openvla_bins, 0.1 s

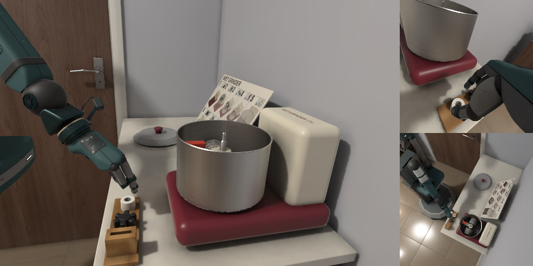R -165 111 545, 23 77 59, 74 26 -63, 29, tips 15 16 124, 15 77 125, 6 44 74. Base. Camera 1149, 4 -94 -33

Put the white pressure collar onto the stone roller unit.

128 128 128 128 128 128 77 128 128 128 128 128 128 128 128 128 128 128 128
